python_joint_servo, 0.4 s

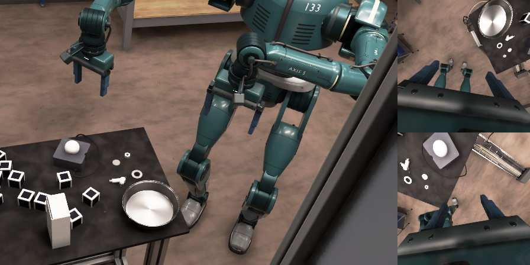R joints 46 63 -36 94 -108 104 -156, 449 -421 167, -1 0 -100, -8 -100 0, 76. L joints 96 9 -84 78 94 -98 69, 480 -12 276, 0 0 -100, 0 -100 0, 110. Torso joints 390. Camera 1404 130 1076, -71 -16 -68, -38 91 18
right.servo_j([0.798, 1.108, -0.637, 1.640, -1.880, 1.808, -2.716])
right.gripper.move(0.076)
left.servo_j([1.676, 0.160, -1.462, 1.360, 1.646, -1.714, 1.212])
left.gripper.move(0.110)
torso.move(0.390)

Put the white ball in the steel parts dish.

right.servo_j([1.058, 0.820, -0.823, 1.208, -2.026, 1.766, -2.731])
right.gripper.move(0.059)
left.servo_j([1.674, 0.160, -1.463, 1.360, 1.645, -1.713, 1.212])
